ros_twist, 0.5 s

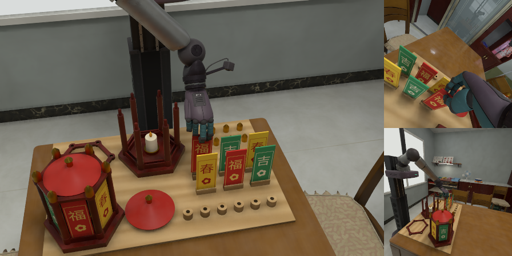R 582 87 977, 1 0 -100, 100 -1 1, 0, tips 17 45 121, 22 60 123, 4 58 121, -10 40 66, -21 39 60. Base. Camera 1427 -115 1756, -74 15 -65, 19 98 0

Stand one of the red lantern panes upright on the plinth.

twist: {linear: {x: -0.020, y: -0.012, z: 0.220}, angular: {x: 0.00, y: 0.00, z: 0.00}}
gripper: {position: 0.000}
thumb: {thumb_x: 0.000, thumb_y: 0.000, thumb_z: 0.000}
index: {index_x: 0.000, index_y: 0.000, index_z: 0.000}
middle: {middle_x: 0.000, middle_y: 0.000, middle_z: 0.000}
ring: {ring_x: 0.000, ring_y: 0.000, ring_z: 0.000}
little: {little_x: 0.000, little_y: 0.000, little_z: 0.000}
cmd_vel: {linear: {x: 0.000, y: 0.000}, angular: {z: 0.000}}
